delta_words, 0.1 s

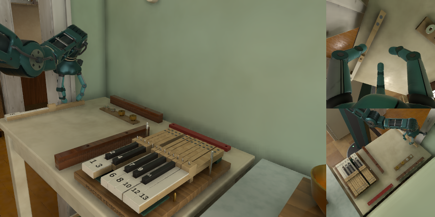R -348 300 928, 0 100 0, 74 0 -67, 57, tips 0 -47 154, 27 16 153, -27 16 154. Base. Camera 358, 2 33 94, 100 -6 0

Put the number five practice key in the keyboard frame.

R right 0 close 1t500488499i494496499m507496499 B500500500
